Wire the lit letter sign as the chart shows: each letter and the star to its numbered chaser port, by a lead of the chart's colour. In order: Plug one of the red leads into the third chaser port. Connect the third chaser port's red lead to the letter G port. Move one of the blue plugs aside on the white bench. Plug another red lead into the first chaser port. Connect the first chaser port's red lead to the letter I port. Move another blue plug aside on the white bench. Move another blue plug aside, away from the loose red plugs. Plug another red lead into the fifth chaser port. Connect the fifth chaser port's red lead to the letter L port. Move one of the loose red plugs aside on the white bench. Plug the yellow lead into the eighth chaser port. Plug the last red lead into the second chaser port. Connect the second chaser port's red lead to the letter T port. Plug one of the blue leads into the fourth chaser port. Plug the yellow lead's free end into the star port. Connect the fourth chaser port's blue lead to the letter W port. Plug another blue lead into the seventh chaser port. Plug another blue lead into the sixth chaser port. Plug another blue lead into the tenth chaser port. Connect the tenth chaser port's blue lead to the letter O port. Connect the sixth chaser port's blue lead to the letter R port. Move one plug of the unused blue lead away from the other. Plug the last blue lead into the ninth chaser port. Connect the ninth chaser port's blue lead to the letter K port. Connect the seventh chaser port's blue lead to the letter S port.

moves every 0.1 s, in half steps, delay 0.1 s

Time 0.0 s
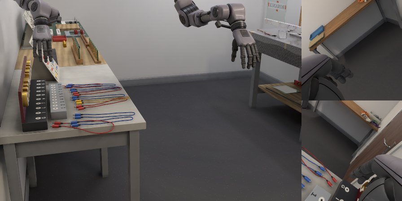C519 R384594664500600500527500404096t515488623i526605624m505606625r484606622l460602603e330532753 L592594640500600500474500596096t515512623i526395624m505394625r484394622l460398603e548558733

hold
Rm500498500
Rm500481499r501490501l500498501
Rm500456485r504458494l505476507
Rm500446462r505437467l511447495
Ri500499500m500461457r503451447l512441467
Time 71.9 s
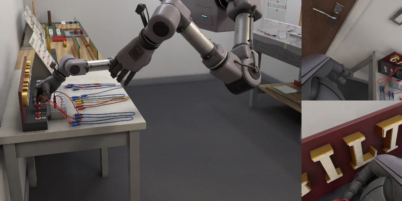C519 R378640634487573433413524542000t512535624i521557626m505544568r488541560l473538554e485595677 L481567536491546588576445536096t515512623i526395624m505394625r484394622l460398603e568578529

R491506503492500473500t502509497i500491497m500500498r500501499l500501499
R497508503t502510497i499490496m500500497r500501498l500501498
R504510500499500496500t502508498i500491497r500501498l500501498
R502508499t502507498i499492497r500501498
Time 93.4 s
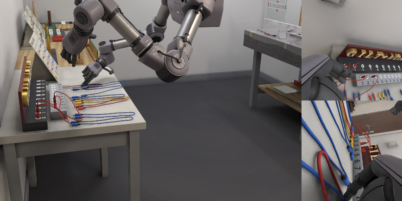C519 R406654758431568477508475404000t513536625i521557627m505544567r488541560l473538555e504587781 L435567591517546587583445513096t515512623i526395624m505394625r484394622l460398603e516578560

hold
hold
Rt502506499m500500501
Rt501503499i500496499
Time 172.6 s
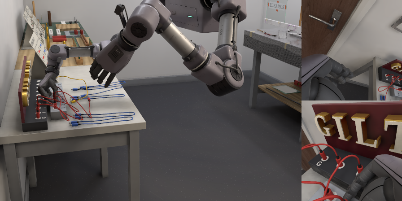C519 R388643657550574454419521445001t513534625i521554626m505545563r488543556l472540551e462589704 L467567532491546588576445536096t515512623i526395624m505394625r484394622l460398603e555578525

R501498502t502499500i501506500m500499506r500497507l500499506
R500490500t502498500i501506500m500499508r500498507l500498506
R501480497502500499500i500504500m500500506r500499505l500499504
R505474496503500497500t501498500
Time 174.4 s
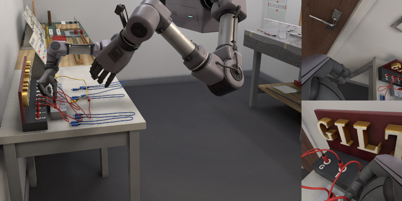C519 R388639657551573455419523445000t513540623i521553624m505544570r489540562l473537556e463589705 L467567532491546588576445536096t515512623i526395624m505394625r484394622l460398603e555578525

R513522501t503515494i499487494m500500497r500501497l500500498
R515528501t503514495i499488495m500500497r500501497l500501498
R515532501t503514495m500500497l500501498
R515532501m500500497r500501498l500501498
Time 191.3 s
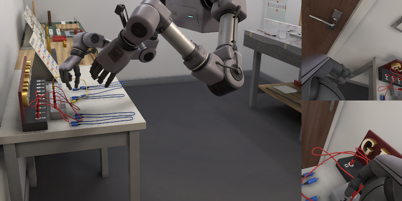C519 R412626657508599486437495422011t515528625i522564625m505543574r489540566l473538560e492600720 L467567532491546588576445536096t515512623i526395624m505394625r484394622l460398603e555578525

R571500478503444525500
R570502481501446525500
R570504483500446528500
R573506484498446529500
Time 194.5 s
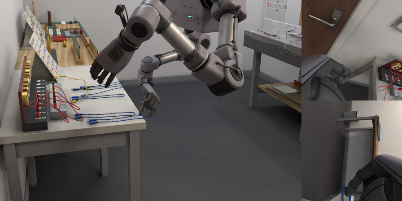C519 R493656649454566441579500439012t514528625i522566627m505543574r489540566l473538560e560588722 L467567532491546588575445536096t515512623i526395624m505394625r484394622l460398603e555578525

R490472497499502498500
R462462489499504498500
R441462479497506499500
R419470470497510497500
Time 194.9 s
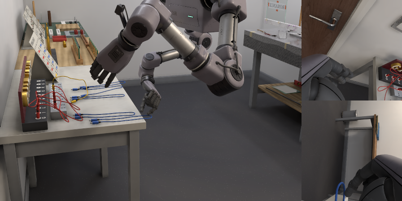C519 R493653650454566441579499438010t515529625i522564626m505543574r489540566l473538560e560587723 L467567532491546588576445536096t515512623i526395624m505394625r484394622l460398603e555578525

R404480465496514495500
R397490463496516495500
R395496464493520494500
R398502465491528493500
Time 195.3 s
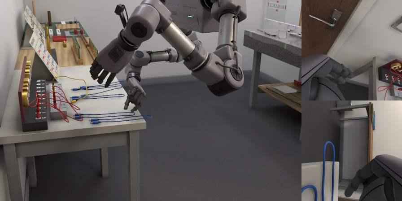C519 R472647642451566444572495431010t515529625i522564626m505543574r489540566l473538560e547596720 L467567532491546588576445536096t515512623i526395624m505394625r484394622l460398603e555578525

R400504466490534491500
R414506470490538489500
R424506473489538487500
R439508480490536489500
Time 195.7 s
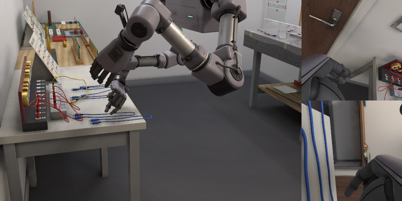C519 R452648636444567451555486418010t515529625i522564626m505543574r489540566l473538560e535603712 L467567532491546588576445536096t515512623i526395624m505394625r484394622l460398603e555578525

R451506484490532491500
R462506489493528494500
R473504491496520495500
R485502495497512497500
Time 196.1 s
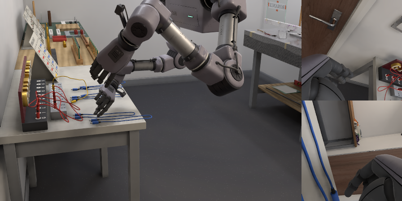C519 R440649632439568460533476409010t515529625i522564626m505543574r489540566l473538560e532605705 L467567532491546588576445536096t515512623i526395624m505394625r484394622l460398603e555578525

hold
hold
hold
R503510503500506500500
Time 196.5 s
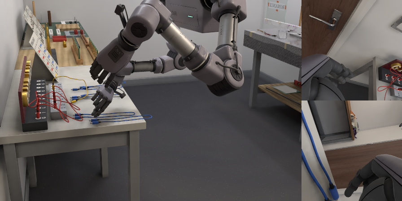C519 R438649632438568462528474407010t515529625i522564626m505543574r489540566l473538560e532605703 L467567532491546588576445536096t515512623i526395624m505394625r484394622l460398603e555578525

R505520507500512500500
R507528506503512501500
R504528505503510501500
R503524501
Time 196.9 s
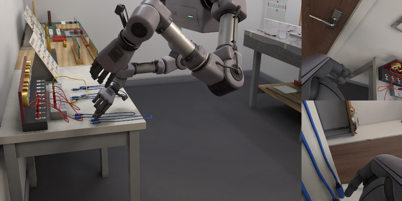C519 R439653633435568466522475406010t515529625i522564626m505543574r489540566l473538560e535605702 L467567532491546588575445536096t515512623i526395624m505394625r484394622l460398603e555578525

R501518502
R501514502
R500512500
Rt505496501
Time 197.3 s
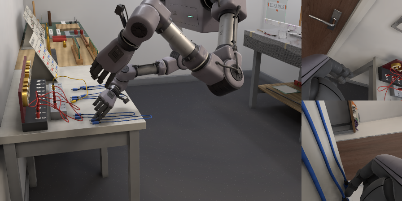C519 R439655634434568468520476405007t512531624i522564626m505543574r489540566l473538560e536605701 L467567532491546588576445536096t515512623i526395624m505394625r484394622l460398603e555578525

hold
Rt505498501i500498500
Rt504502501i500495500
hold
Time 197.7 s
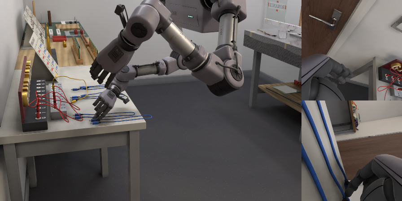C519 R439656634434568469520476405007t511532623i522564626m505543574r489540566l473538560e536605701 L467567532491546588576445536096t515512623i526395624m505394625r484394622l460398603e555578525

Rt504503501i500494500
R500510500499500498500t504505500i500493499
Ri499492499
R500508500t503505500i499491499
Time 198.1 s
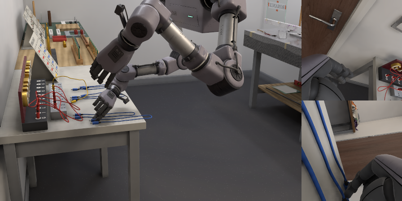C519 R439655633434568468520475405003t512534624i522561627m505543574r489540566l473538560e536605701 L467567532491546588576445536096t515512623i526395624m505394625r484394622l460398603e555578525

R501502502t502504500i499491499
R501492502t502502499i499493497
R500476500t502506498i499490496m500500499r500500499l500500498
R500466500t503512496i499489495m500500497r500500497
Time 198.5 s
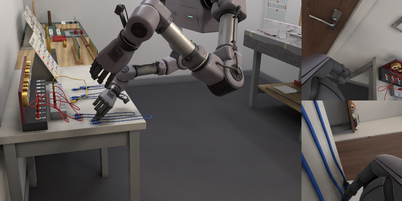C519 R439655633434568468520475405000t513535625i521557627m505543574r489540566l473538560e536605701 L467567532491546588576445536096t515512623i526395624m505394625r484394622l460398603e555578525

R500476500t502509497i499494498l500500497
R500490500t502507498i500496498m500500497r500500497
Rm500500497r500500497l500500498
Ri500494498m500500497r500501498l500501498
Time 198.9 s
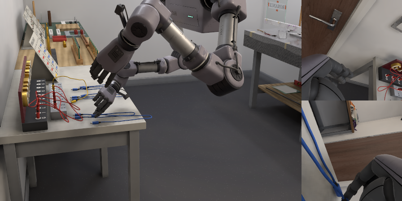C519 R439650633434569468520475405000t513536624i521557626m505543571r489540562l473538557e537605701 L467567532491546588576445536096t515512623i526395624m505394625r484394622l460398603e555578525

Rr500501498
hold
hold
hold
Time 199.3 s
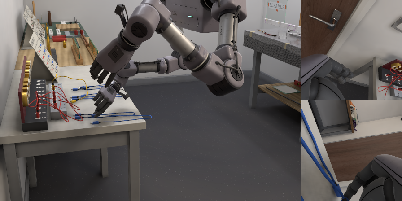C519 R439650633434569468520475405000t513536624i521558626m505543568r488541560l473538555e537605701 L467567532491546588576445536096t515512623i526395624m505394625r484394622l460398603e555578525

R500494517500500494500t501506498i500495498l500500499
R501486538497500486500t501505499i500495499
R501478559496500478500r500500501
R498474571498500471500l500500501
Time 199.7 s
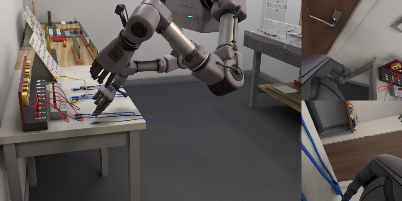C519 R439649637438571468518473405000t513536624i521558626m505543568r488541559l473538554e536604706 L467567531491546588575445536096t515512623i526395624m505394625r484394622l460398603e555578525

R489464581498504465500
R479458589497506458500
R467456585498510454500
R454454579500512449500
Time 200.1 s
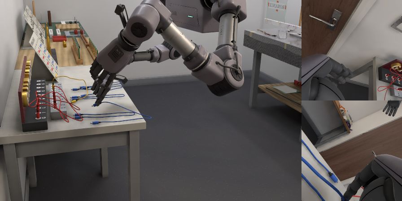C519 R438642653456584467509468406000t513535624i521558626m505543568r488541560l473538555e523596733 L467567532491546588576445536096t515512623i526395624m505394625r484394622l460398603e555578525

R439454567500516449500
R429456556502520448500
R421458546503522450500
R416462537504524452500
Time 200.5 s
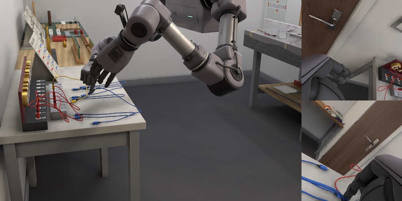C519 R428633668487595471486469406000t513535624i521558626m505543568r488541560l473538555e498578753 L467567532491546588576445536096t515512623i526395624m505394625r484394622l460398603e555578525

R409466531502528454500
R405472526503530456500
R401480519503532456500
R400488511502532459500
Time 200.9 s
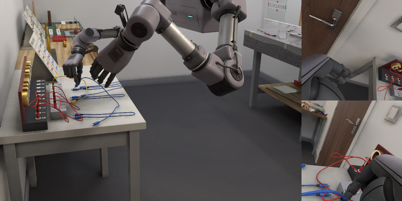C519 R413627675511596473462478410000t513535624i521558626m505543568r488541560l473538555e482576749 L467567532491546588575445536096t515512623i526395624m505394625r484394622l460398603e555578525

R401504502500532460500
R408518498501534461500t501506498
R426536495501534461500t501507498i500494498r500500499l500500499
R450546497500532466500t501508498i499493498m500501499r500501499
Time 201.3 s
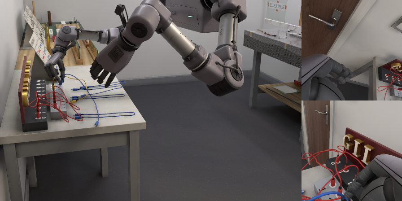C519 R390626676535587466436496424000t513536624i521558626m505543568r488541560l473538555e467582729 L467567532491546588576445536096t515512623i526395624m505394625r484394622l460398603e555578525

R470554500500530470500i500492497m500501498r500501498l500501498
R484550502500524477500
R492544501499520481500m500500498
R496536501500516487500t503507498r500500499l500500499
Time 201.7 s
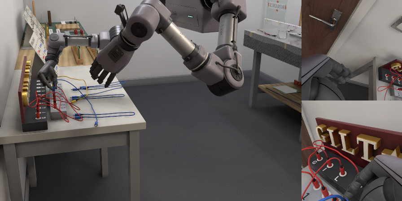C519 R383633676546578457423511437000t512536624i521557626m505544566r488542559l473539553e459582717 L467567532491546588576445536096t515512623i526395624m505394625r484394622l460398603e554578525

R498522501500508494500t504506498i499492497
Rt504505499i500493498m500500501r500500501l500500501
Rm500500502
hold
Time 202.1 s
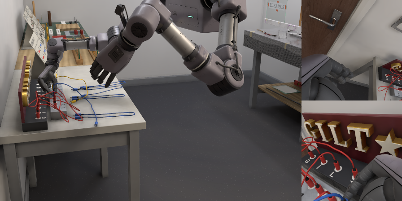C519 R383639676548573452419517444000t513535624i521557626m505544565r488542558l472539552e457582714 L467567532491546588576445536096t515512623i526395624m505394625r484394622l460398603e555578525

Rm500500502r500499501l500499501
Rt502507498i499493498
R501504502499502496500t502509498i499491497
R501510504498502490500m500500499r500501499l500501499
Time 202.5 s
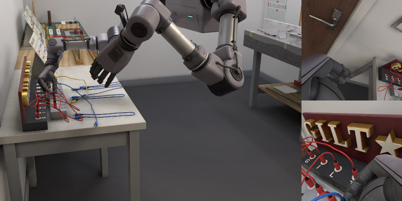C519 R383639676548574453419517444001t513535625i521557626m505544568r488541559l473539554e457582714 L467567532491546588576445536096t515512623i526395624m505394625r484394622l460398603e555578525

R501510502498502490500m500500498
R498508501t502510497i499490496m500500498r500501498
R501510502m500500498l500500499
R500510500
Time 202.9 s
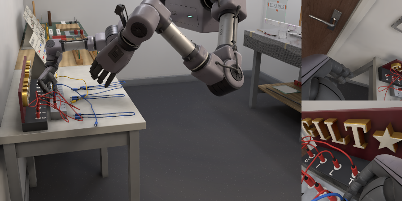C519 R383641676551570451419520445000t513535625i521556626m505544566r488542558l472539553e455580711 L467567532491546588576445536096t515512623i526395624m505394625r484394622l460398603e555578525

R500510500t502512496i499489496
R502508499t503514496i499488496m500500499r500500499l500501499
R504510500t503515495i499486495m500501498
R507514502t503517495i499485494r500501499
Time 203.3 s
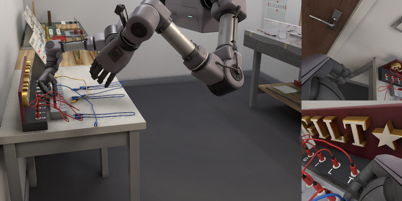C519 R383642676551571451419520445000t514534625i521555626m505544565r488542557l472539552e454580711 L467567532491546588576445536096t515512623i526395624m505394625r484394622l460398603e555578525

Rt503518494i499484493l500500499
Rt503519494i499483493
hold
hold
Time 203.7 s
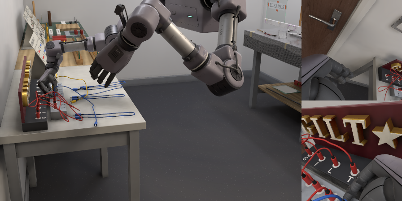C519 R383643676551571451419520445001t514534625i521555626m505545563r488543556l472540551e454580711 L467567532491546588576445536096t515512623i526395624m505394625r484394622l460398603e555578525

hold
R504506500i499484493
R504504500t502514496i499490496m500499503r500499502l500499502
R503498501t502504498i500500498m500500506r500497506l501498505
R503492501t501499500i500506500m500498508r500499507l500499506
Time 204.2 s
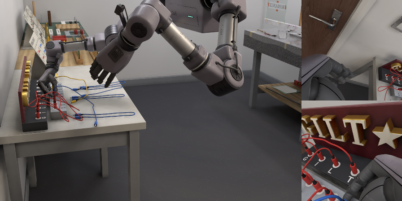C519 R383643676551571451419520445001t514534625i521555626m505545565r488542557l472539552e454580711 L467567532491546588576445536096t515512623i526395624m505394625r484394622l460398603e555578525

R502482499504498500500t502498500i501505500m500499508r500499506l500499505
R503476497509498501500t501497500i500504500r500499504l500499504
R503482497507500502500i500501500r500499503
Rt500499500
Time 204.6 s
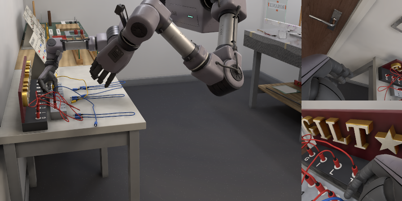C519 R383639676551573455419522445005t515532625i522561626m505543574r489540565l473538559e456581713 L467567532491546588576445536096t515512623i526395624m505394625r484394622l460398603e555578525

hold
R499500498
Rt500501500
hold
R502500499t500504500i500496500
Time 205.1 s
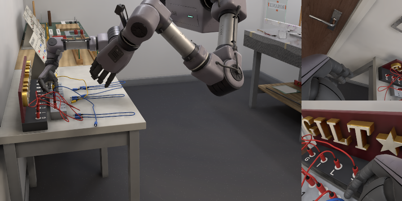C519 R383639676551573455419522445006t515532625i522561626m505543574r489540566l473537559e457582713 L467567532491546588576445536096t515512623i526395624m505394625r484394622l460398603e555578525

R503500497t500505499i500496499
Rt501515495i499485494m500500498r500500498l500500498
R502500499t500502500i500498500m500500501r500500499l500501500
Rt501507498i500493498m500500499
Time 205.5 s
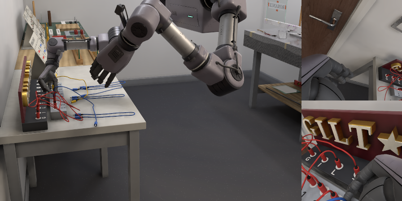C519 R384639675551573455419522445000t515538623i521555624m505544573r489540565l473537558e458583714 L467567532491546588575445536096t515512623i526395624m505394625r484394622l460398603e555578525

Rt503518493i499482492m500500497r500500498l500500498
R500504500t503526488i498475486r500500497
R500510500t503521491i498480490m500500497r500500497l500500498
R503514501t503518493i498483492m500500497r500500497l500500498
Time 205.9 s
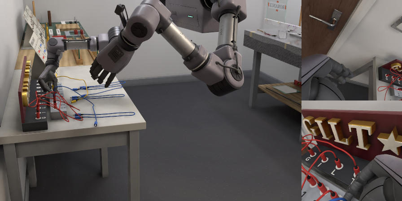C519 R384639675551573454419522445000t513540623i521553624m505544570r489540563l473538557e458583714 L467567532491546588576445536096t515512623i526395624m505394625r484394622l460398603e555578525

R507520502t504516494i499485493m500500497r500500497l500500498
R511524502501500497500t503514495i499486494m500500497l500500498
R513528501t503513496i499488495m500500497r500501497l500501498
R511526500t503511496i499490496m500500497l500501498
